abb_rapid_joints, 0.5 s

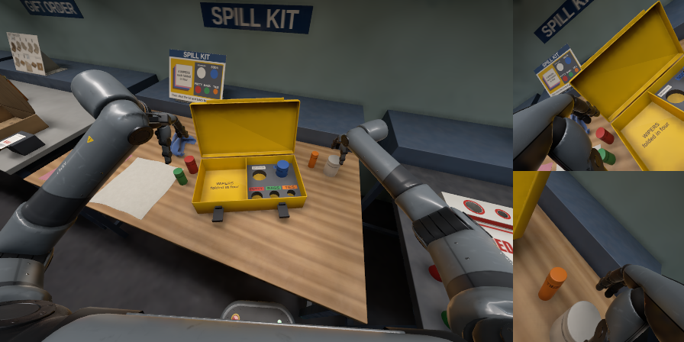R joints 43 43 -33 66 44 -56 21, 738 -346 131, -1 0 -100, 100 0 -1, 88, tips 17 -5 124, 28 99 124, 6 99 125, -13 40 67. L joints 21 57 -5 133 49 -97 43, 519 269 335, 0 0 -100, -100 0 0, 96, tips 17 13 122, 29 -106 123, 6 -107 125, -13 -40 67. Torso joints 715. Base. Head 3 48. Camera 129 3 669, 67 3 -74, 5 -100 0
T_ROB_R: MoveAbsJ [42.7,42.8,-32.7,66.4,43.9,-56.2,20.5], vmax, fine, tool0;
T_ROB_R: g_MoveTo 88.3;
T_ROB_R: Set_thumb [16.7,-5.5,123.8];
T_ROB_R: Set_index [28.4,99.3,124.5];
T_ROB_R: Set_middle [5.6,99.4,124.8];
T_ROB_R: Set_ring [-13.1,40.1,66.7];
T_ROB_L: MoveAbsJ [20.9,57.1,-4.7,133.5,49.1,-97.5,43.0], vmax, fine, tool0;
T_ROB_L: g_MoveTo 96.0;
T_ROB_L: Set_thumb [16.9,13.0,121.9];
T_ROB_L: Set_index [29.1,-106.0,123.5];
T_ROB_L: Set_middle [5.6,-106.9,124.6];
T_ROB_L: Set_ring [-13.1,-39.9,66.6];
Set_torso [715.5];
Set_base [0.0,0.0,0.0];
Set_head [2.9,48.0];

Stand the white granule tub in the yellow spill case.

T_ROB_R: MoveAbsJ [42.0,40.2,-35.8,60.4,43.2,-49.6,20.0], vmax, fine, tool0;
T_ROB_R: Set_thumb [16.8,-5.5,123.8];
T_ROB_R: Set_index [28.5,99.3,124.5];
T_ROB_R: Set_middle [5.6,99.5,124.8];
T_ROB_R: Set_ring [-13.1,40.1,66.8];
T_ROB_L: MoveAbsJ [20.8,57.1,-4.7,133.5,49.1,-97.4,43.0], vmax, fine, tool0;
T_ROB_L: Set_thumb [16.9,12.7,121.9];
T_ROB_L: Set_ring [-13.0,-39.7,67.1];
Set_base [0.1,0.0,0.0];
